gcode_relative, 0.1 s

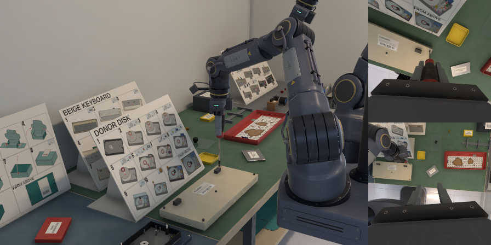R 326 -327 463, 39 5 -92, 15 -99 1, 38. L 483 -131 171, 0 -1 -100, 29 -96 1, 29. Base. Camera -235 1229 754, 50 -80 -34, -85 -53 -2

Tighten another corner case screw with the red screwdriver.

T2 G91 G1 X-0.1 Y-0.8 Z0.2 A0.0 B0.1 C13.0 S0.0
